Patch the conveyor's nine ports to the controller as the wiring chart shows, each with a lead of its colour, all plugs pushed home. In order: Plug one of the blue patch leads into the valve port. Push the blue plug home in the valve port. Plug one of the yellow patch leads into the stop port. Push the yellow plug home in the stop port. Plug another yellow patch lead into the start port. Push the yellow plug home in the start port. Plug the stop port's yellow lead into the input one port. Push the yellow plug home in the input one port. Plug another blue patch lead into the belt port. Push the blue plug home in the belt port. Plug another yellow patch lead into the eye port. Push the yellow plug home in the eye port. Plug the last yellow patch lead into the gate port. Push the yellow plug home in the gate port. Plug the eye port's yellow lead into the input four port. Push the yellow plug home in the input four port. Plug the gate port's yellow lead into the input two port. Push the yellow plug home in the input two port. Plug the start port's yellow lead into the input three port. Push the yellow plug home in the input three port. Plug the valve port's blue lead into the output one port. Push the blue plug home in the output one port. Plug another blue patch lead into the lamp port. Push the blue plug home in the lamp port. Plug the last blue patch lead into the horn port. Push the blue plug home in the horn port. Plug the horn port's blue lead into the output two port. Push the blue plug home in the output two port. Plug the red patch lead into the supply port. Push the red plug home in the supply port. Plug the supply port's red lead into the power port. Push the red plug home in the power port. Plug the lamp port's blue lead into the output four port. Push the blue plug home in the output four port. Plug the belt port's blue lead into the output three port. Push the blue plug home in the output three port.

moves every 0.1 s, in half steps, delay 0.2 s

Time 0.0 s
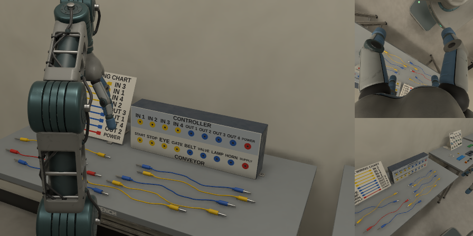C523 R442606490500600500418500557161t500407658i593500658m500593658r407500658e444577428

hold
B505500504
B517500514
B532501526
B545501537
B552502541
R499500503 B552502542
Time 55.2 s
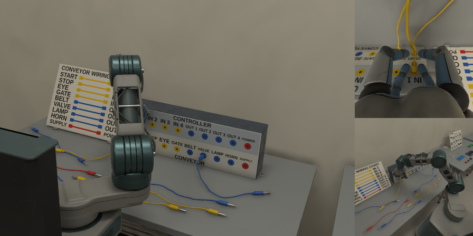C523 R461678638513596526465480592035t500474658i527500658m500528657r472500658e461595553

Rt500502499i498500499m500497499r504500498
Rt500506498i492500497m500490496r511500495
R501502502t500509496i487500494m500485493r517500492
R502500506t500511494i482500491m500479489r522500489
R504500509t500507496i487500493m500483491r519500491
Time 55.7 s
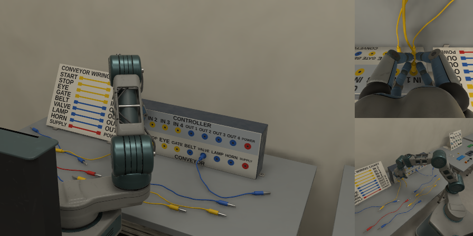C523 R461678638513596526465480591016t500486657i517500657m500521659r479500659e461595553

R505500513t500504498i492500496m500486494r515500493
R506498515t500505497i490500495m500485493r517500492
R508498518t500506497i489500494m500484492
R509500520
Rm500483492r518500491
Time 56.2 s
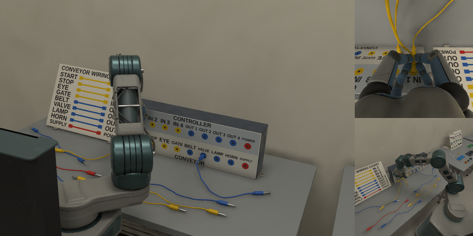C523 R461678639513596526464480591012t500489656i513500656m500520658r480500658e461596554

hold
hold
hold
R505500511
R506500515
R507500517
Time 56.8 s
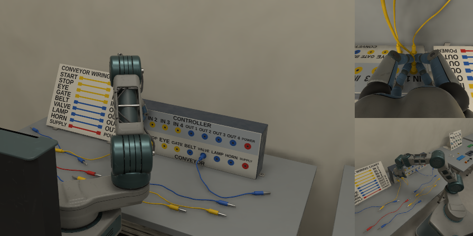C523 R462678640513596526464480591012t500489656i513500656m500520658r480500658e461596555

R507500517
hold
hold
R506500515
hold
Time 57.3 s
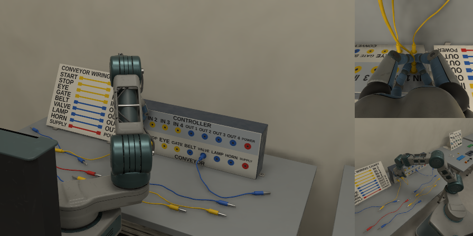C523 R462678641513596525464481591011t500489656i513500656m500519658r481500658e461597556

R507500517
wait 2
R501500508t500505497i491500495m500485493r516500492
R497498497t500497500i500500498m500494496r507500496e501502487
R486490478t500488502i510500501m500503499r497500499
R477478455t500485502i513500502m500506500r494500499
R467458432i513500502m500506500r495500499
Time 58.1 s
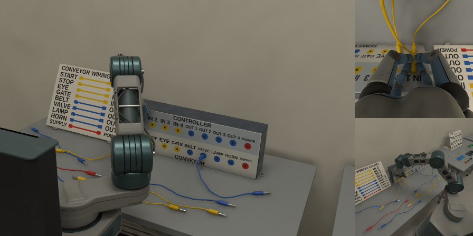C523 R462678641513596526465480591014t500487656i514500656m500520658r479500658e461597555

R466448423500498500500i507500501
R473456435496484502500i502500500m500502500r499500500
R484474452493468503500
R498502460490454502500i499500500
R505524455487442501500
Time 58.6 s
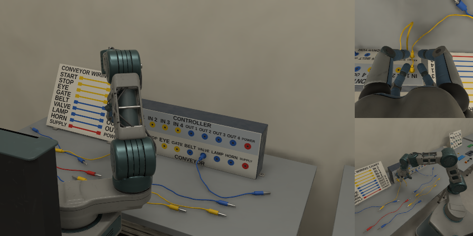C523 R454667624510596527457480588034t500474658i527500658m500526658r474500657e461588540

R508538447486432502500
R510542442485424500500
R509546440484418498500
R509548438485416495500
R507548439486418493500e505508491
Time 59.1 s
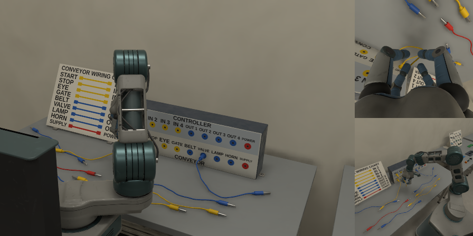C523 R455675610497598517414488551034t500474658i526500658m500526658r474500657e467586533

R507546439488422492500e501512491
R505540446490430491500e497504493
R504536453492440490500e492502497
R503530462494450492500
R504522468495460493500
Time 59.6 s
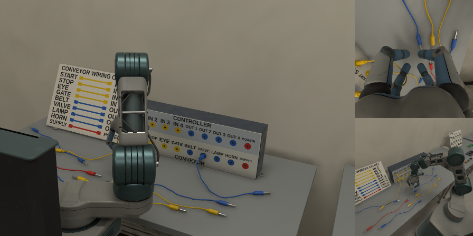C523 R457687595497600503401497484034t500474658i526500658m500526658r474500657e469587530

R501512482497476497500
hold
R500500500
hold
hold
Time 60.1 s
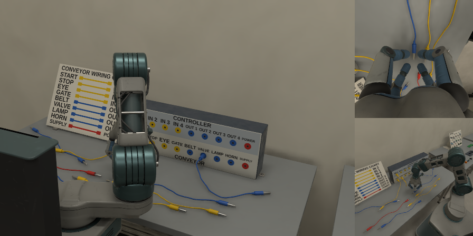C523 R457691589500600500408500460034t500474658i526500658m500526658r474500657e467587529

R500500500
R511514495
R529540486502502499500
R536558483
R531560485500502500500
R518550492500502500500
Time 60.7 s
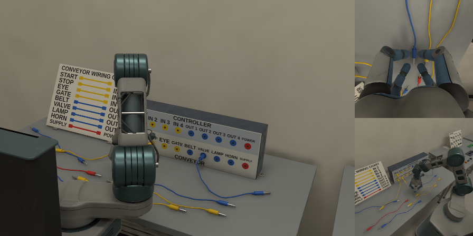C523 R461697587500600500408500461034t500474658i526500658m500526658r474500657e468588530

R509540496
R504526498
hold
hold
hold
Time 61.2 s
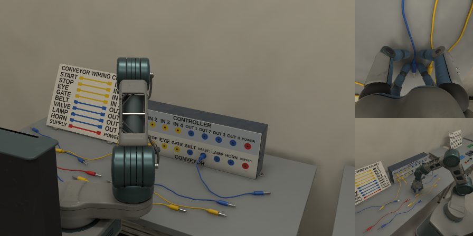C523 R464708586500600500407500462034t500474658i526500658m500526658r474500657e469592534

hold
Rm500493501r507500501
hold
Rm500493500r507500500
Rm500492499r508500499
Rm500490498r510500498
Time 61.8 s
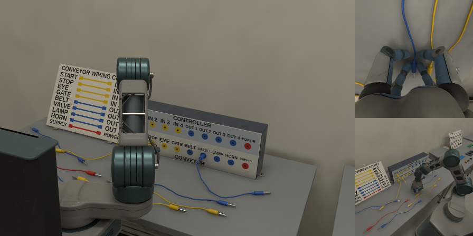C523 R464708586500600500407500462030t500474658i526500658m500522658r478500658e469592534

Rm500490497r510500497
Rm500487495r513500495
Rm500485493r515500493
Rr515500493
Rm500485493
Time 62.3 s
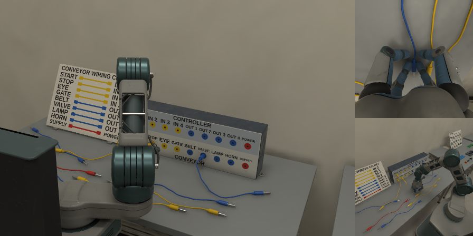C523 R464707586500600500407500462028t500474658i526500658m500520660r481500659e469592534

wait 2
R500496500
R500488500
R500476500
R500464500
R500454500
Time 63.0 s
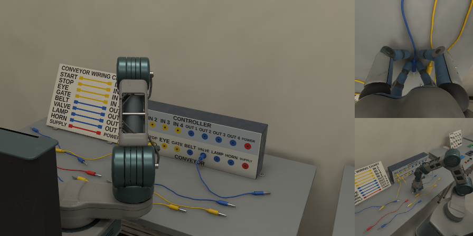C523 R464706586500600500407500462027t500474658i526500658m500520659r481500659e469592533

R500452500
R500470500
R500490500
hold
hold
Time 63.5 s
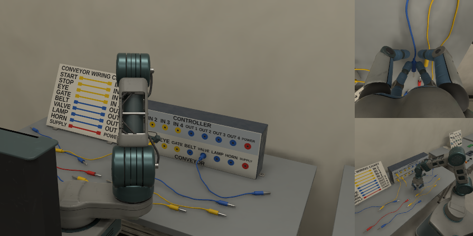C523 R464696586500600500407500462027t500474658i526500658m500520659r481500659e470587528

R530482509
R558468519500502500500
R565470520500512500500
R553482517500526500500
R542490513500540500500
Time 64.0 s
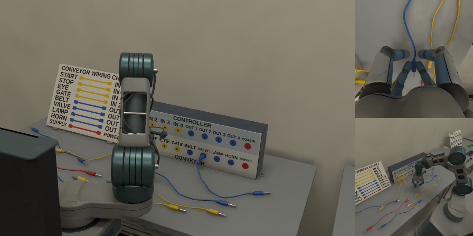C523 R472692588500600500407500464027t500474658i526500658m500520659r481500659e472587528

R540494512500552500500e515510505
R540496513499562498500e513514505
R545496514499570498500
R548498517500574500500
R548500517500576500500
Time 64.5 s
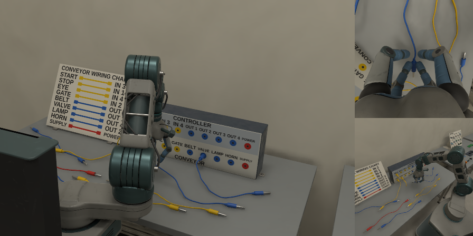C523 R484690592500600500400500508027t500474658i526500658m500520659r481500659e477589529

R548500517502576499500
R547500519502574499500
R543504521500570500500
R540506522500566500500
R533506521502556499500
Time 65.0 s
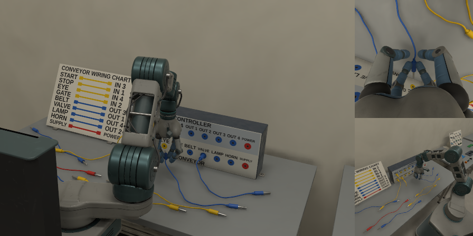C523 R496689597500600500428500570027t500474658i526500658m500520659r481500659e482591533

R527506519502546499500
R530512524500532500500
R532516534500520500500
R531520537
R523520534502502499500e513528531
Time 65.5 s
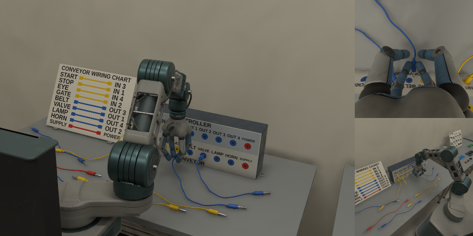C523 R505692603500600500463500593027t500474658i526500658m500520659r481500659e486595540

R511512521e507520517
hold
hold
R500500500
hold
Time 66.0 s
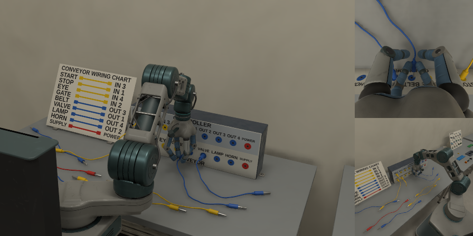C523 R509695608500600500466500594027t500474658i526500658m500520659r481500659e489600546

hold
R508506499
R514510498498502501500
R514508503
R506504510
R505500513
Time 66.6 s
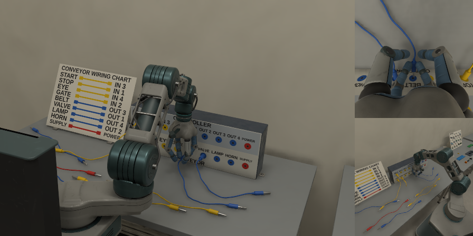C523 R511696608500600500466500594027t500474658i526500658m500520659r481500659e489601546

R505500511
R504500509
R503500507
R506500508
R506500510
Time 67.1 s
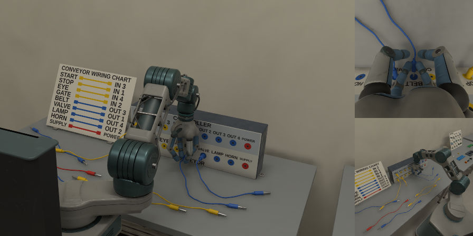C523 R512697611500600500466500594027t500474658i526500658m500519659r481500659e490603549

R505500513
R505500513
R505500511
hold
hold
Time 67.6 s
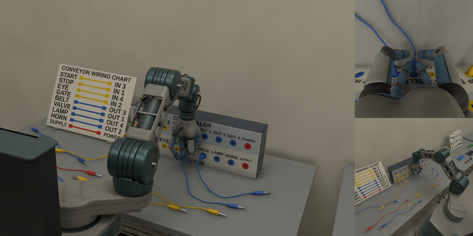C523 R514697613500600499466500594027t500474658i526500658m500519659r482500659e491604551

R501498502m500497499r502500499
R500500500502500499500m500499500r501500500
R498506494515500494500t500499500i501500500m500501500r499500500
R495514489527500487500t500496500i504500500m500503499r498500499
R496514491534500483500t500495500i505500500m500504499r496500499
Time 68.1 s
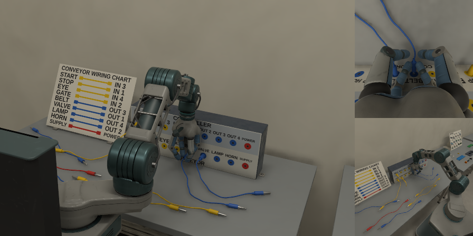C523 R514697613501600501466500594028t500474658i526500658m500520660r480500660e491604550

R497512497532500484500t500499500i501500500
R498504501522500491500t500502500m500502500r498500500
hold
hold
R500500500m500504500r496500500
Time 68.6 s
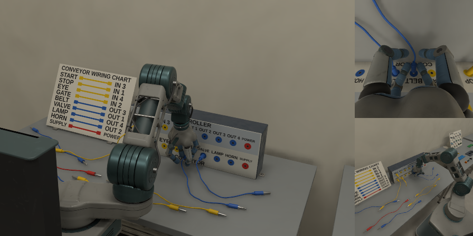C523 R513699613513596526465480592035t500471658i529500658m500524659r476500659e487598538

Rt500506500i494500500m500491498r509500498
R501500497t500512500i488500500r509500498
Rt500512500i488500500
R499500498500498500500t500501499i497500498m500493497r507500497
Rt500509494i484500491m500476489r524500489
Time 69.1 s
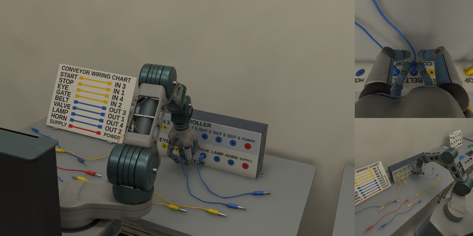C523 R513699613513596526465480591025t500478658i524500658m500522659r479500659e487598538

R500500500500500500500t500517490i473500483m500464480r536500480
Rt500522487i467500478m500458472r543500472
R502500504t500518489i469500478m500456469r544500469
R503500507i472500480m500458470r543500470
R505500511t500515491i474500482m500459472r541500472
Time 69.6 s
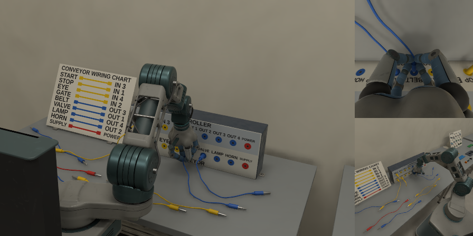C523 R514699613513596527465479591011t500489653i512500654m500519659r481500659e487598538

R506500515m500461473r540500473
R507500517t500514491i476500483m500461474r539500474
R508500518t500513492i476500484m500462475r538500475
Ri477500485m500463476
Rr537500476
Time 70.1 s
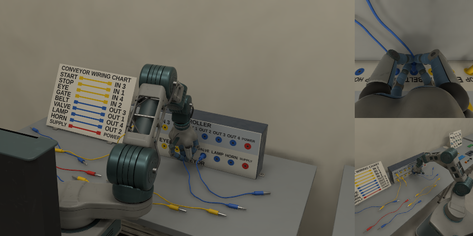C523 R514699614512596526465480591011t500489653i512500654m500519659r481500659e487599539

hold
hold
Rt500512493m500464477
Ri478500486r537500477
R505500511
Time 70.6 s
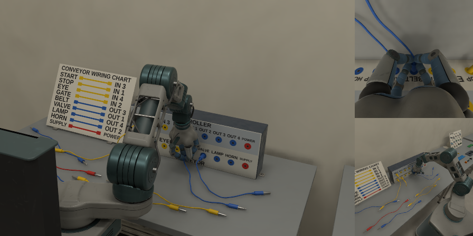C523 R514699615512596526465480591011t500489653i512500654m500519659r481500659e488599540

R506500515
R508500518r536500477
R509500520m500464478
R508500518i479500486
Rm500465478
Rr536500478
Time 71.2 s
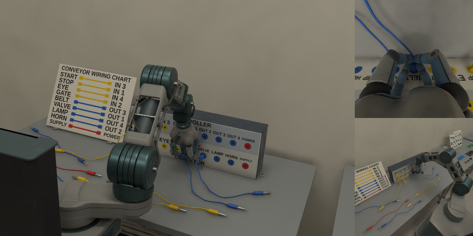C523 R515699616512596526465480592011t500489654i512500654m500519659r481500659e488599541

hold
Rt500511493i479500487r535500478
hold
R507500517
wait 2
R503500507t500510494i481500488m500467480r533500479
R498498496t500502498i491500494m500480488r521500488e497502484
R490490476t500491502i506500501m500498496r502500496e493488473
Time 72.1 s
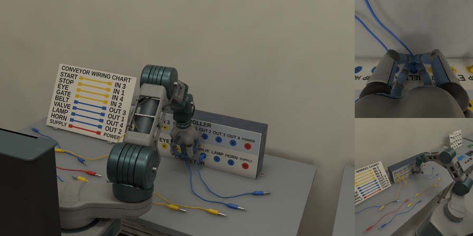C523 R515699616512596526465480591011t500489654i512500654m500519659r481500659e488599541

R479478455t500485504i514500503m500507498r493500498e487474458
R467462431t500485504i515500504m500507499r494500498
R462448425500498500500
R457462438496486502500t500498500i504500501
R450476454493472503500m500501500r499500500
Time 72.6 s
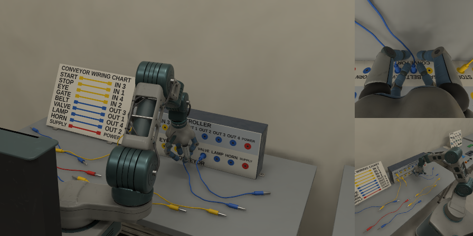C523 R510693606513595527465479591032t500474657i525500657m500525657r475500657e485594532

R441488464491458504500t500501500i499500500
R434494467488446503500
R420500469486434502500
R407504470485426500500
R400506468484422498500
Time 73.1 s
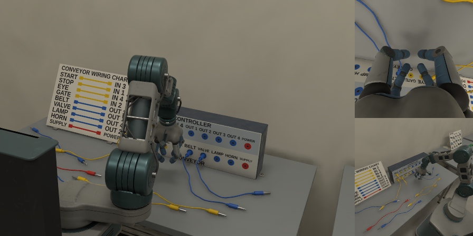C523 R495688594503597523436484575034t500474657i526500658m500526657r473500657e480587520

R395508466483420496500
R395508468485420495500
R401506470487424495500e467500510
R412506472490432491500e464504508
R423506476492442490500
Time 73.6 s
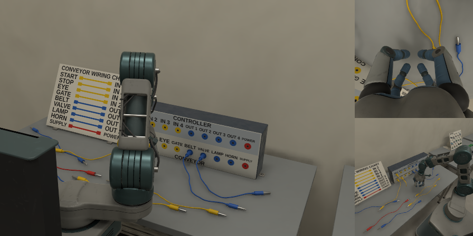C523 R468690586495600508401494515034t500474657i526500658m500526657r473500657e474585521

R435506480493450494500
R448504485496460495500
R470502491497478497500
hold
R500500500500500500500
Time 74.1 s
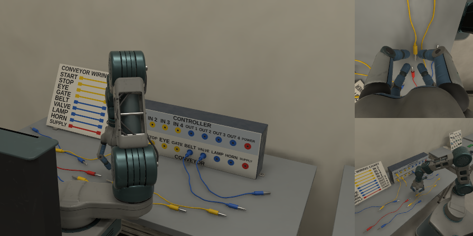C523 R450691580500600500405500468034t500474657i526500658m500526657r473500657e466585523

hold
hold
R520526491500500500500
R536552483500498500500
R536562483
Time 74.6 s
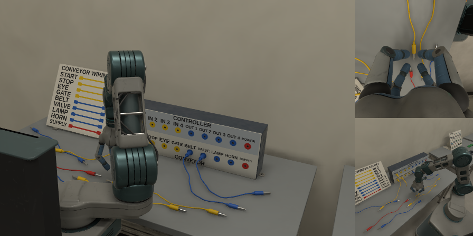C523 R450692580500600500406500467034t500474657i526500658m500526657r473500657e465585523

R523556488
R512544493
R507532497
R502518499
hold
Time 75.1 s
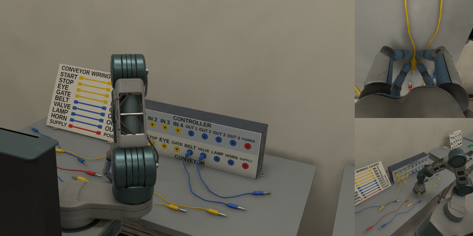C523 R456706576500600500406500466034t500474657i526500658m500526657r473500657e466588527

hold
hold
hold
Rm500493501r507500501
hold
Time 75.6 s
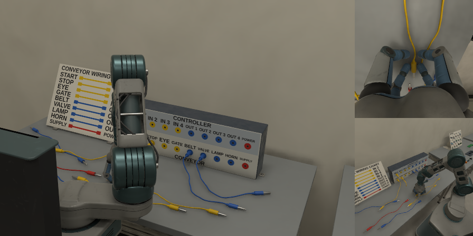C523 R457707576500600500406500466034t500474657i526500658m500526657r473500657e466589529

Rr507500501
R503502501500500500500m500493499r506500499
Rm500491498r508500498
Rm500491499r510500497
Rm500491498r510500497
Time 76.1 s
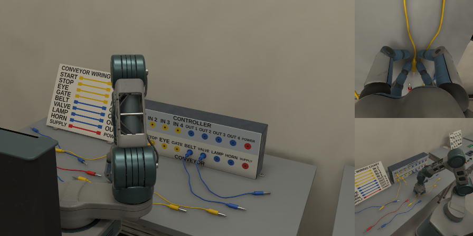C523 R456707576500600500406500466028t500474657i526500658m500521659r480500659e466589529

R502504499m500489497r512500496
Rm500486494r513500494
Rm500485493r514500493
hold
hold
